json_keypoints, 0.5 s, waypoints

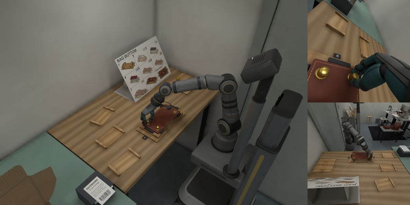R 426 273 57, 0 -1 -100, 53 85 -1, 9, tips 11 27 104, 21 49 106, 5 49 105. Base. Camera -179 1008 1006, 46 -60 -65, -79 -62 1
{"arm": {"points": [426.4, 274.0, 176.8, 418.1, 260.2, 56.9, 433.4, 285.0, 56.6], "thumb": [11.1, 26.8, 104.2], "index": [21.3, 48.6, 106.1], "middle": [5.0, 48.7, 104.7]}, "base": [0.0, 0.0, 0.000]}

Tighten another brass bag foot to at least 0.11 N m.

{"arm": {"points": [424.9, 273.4, 177.3, 414.5, 273.3, 57.3, 434.5, 272.7, 57.2], "thumb": [15.4, 41.0, 99.5], "index": [18.4, 38.8, 102.2], "middle": [4.8, 43.4, 102.2]}, "base": [0.0, -0.1, 0.000]}
